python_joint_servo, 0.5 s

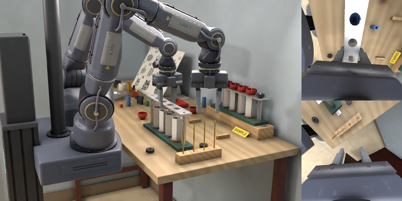R joints 16 7 7 103 -22 68 -62, 391 -332 206, 0 0 -100, 88 -48 0, 49. L joints -69 47 -48 99 18 58 108, 401 -15 143, 0 0 -100, 100 2 0, 45. Torso joints 505. Base. Camera -245 -1334 549, 39 89 -26, 92 -40 0
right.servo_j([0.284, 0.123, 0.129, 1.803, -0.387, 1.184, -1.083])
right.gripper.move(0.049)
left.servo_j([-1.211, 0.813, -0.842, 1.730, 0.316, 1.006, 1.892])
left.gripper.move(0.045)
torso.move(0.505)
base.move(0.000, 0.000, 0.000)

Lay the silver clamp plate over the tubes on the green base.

left.servo_j([-1.192, 0.836, -0.826, 1.737, 0.328, 0.985, 1.883])
left.gripper.move(0.035)
